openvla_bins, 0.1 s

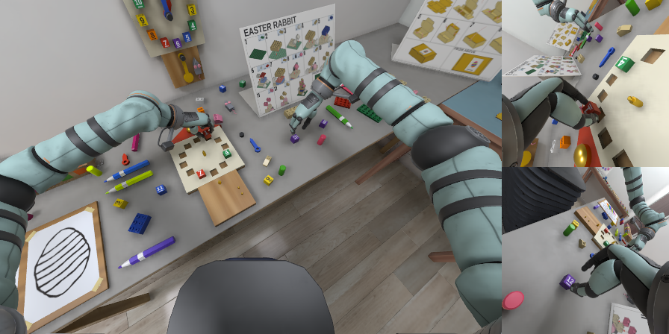R 156 -124 545, 0 49 87, -86 44 -24, 18, tips 13 18 105, 13 60 105, 6 36 62. L -148 -114 560, 6 29 95, -86 50 -10, 9, tips 13 -23 104, 13 -52 105, 6 -38 53. Base. Head 0 45. Camera 1235, 0 -50 -87

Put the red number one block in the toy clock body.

128 128 128 128 128 128 58 128 128 128 128 128 128 128 128 128 127 128 128 128 128 128 0 128 128 128 128 128 128 128 128 128 128 128 128 128 128
